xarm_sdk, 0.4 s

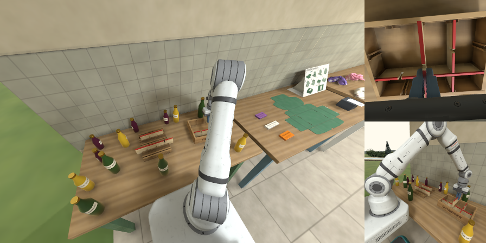R 523 -317 125, 0 1 -100, -13 -99 -1, 4. Base. Camera -1 119 769, 65 -27 -71, -39 -92 0
arm.set_servo_cartesian([523.0, -316.8, 125.5, -179.7, 0.0, -7.4])
arm.set_gripper_position(31)
base.move(0.0, 0.0, 0.0)

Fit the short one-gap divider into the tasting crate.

arm.set_servo_cartesian([523.6, -315.6, 110.0, -179.7, 0.0, -7.5])
arm.set_gripper_position(0)
